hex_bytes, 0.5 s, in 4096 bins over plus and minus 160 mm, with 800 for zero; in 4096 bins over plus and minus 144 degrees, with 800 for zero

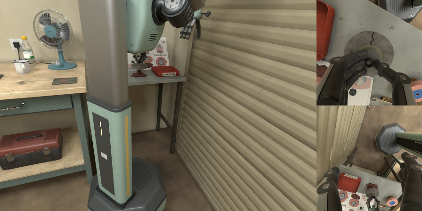R 203 110 1103, -1 100 -1, -69 -1 -73, 126, tips 0 -75 145, 23 74 147, 0 74 147, -23 74 147. L -131 352 1420, 0 100 -1, -76 -1 -65, 15, tips 0 16 145, 23 -11 145, 0 -16 147, -23 -11 145. Base. Camera 1326, 3 46 89, 100 -6 0

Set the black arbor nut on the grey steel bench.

8057FE8018008008000008008008008008008008008008008008008008068FD709800800800FEE8007E37F480081A7F08008117F18008187F1800800800
